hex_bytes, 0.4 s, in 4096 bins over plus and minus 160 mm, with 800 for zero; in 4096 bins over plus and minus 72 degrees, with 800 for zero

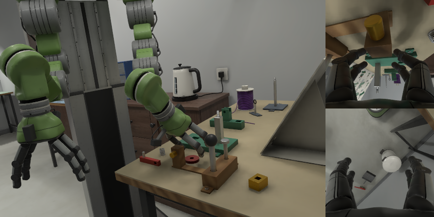R -290 243 519, 0 100 0, 100 0 -1, 126, tips 18 -74 147, 18 74 147, -18 74 147, -18 -74 147. L 60 277 688, 47 81 36, -61 0 79, 61, tips 18 39 147, 18 -38 147, -18 -39 147, -18 39 147. Base. Camera 322, -3 22 98, 99 12 0

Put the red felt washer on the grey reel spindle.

80080080080080080000080080080080080080080080080080080080089B7FC8A980080080082B800800800800800800800800800800800800800800800
